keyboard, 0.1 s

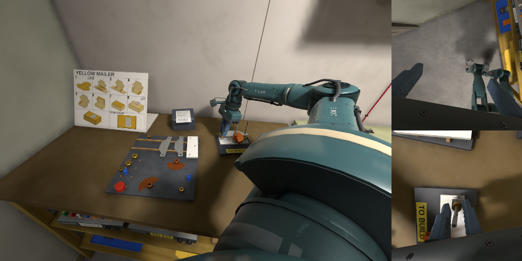R 128 436 573, -20 98 -7, -32 0 95, 21. L -559 140 -150, 0 100 0, 67 0 74, 110. Base. Head -48 37. Camera 499, 0 60 80, 100 0 0

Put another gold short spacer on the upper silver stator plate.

R> r14 z8
